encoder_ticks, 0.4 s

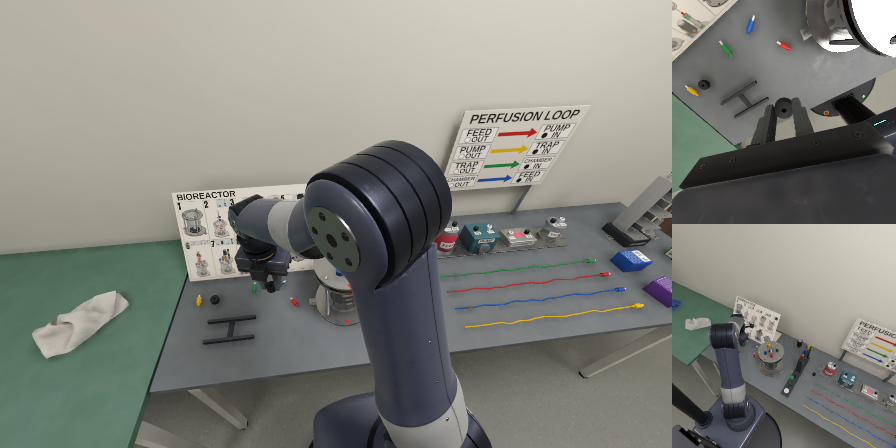R joints -37 30 89 0 61 -130, 408 262 205, 0 1 -100, -23 -97 -1, 25. Torso joints 533. Base. Head -7 44. Camera 23 145 763, 72 -8 -69, -11 -99 0
1632,2387,3064,2054,2739,566,25,533,0,0,2048,1973,2544

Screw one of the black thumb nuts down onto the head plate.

1756,2291,3130,2048,2769,267,0,533,0,0,2048,1974,2544
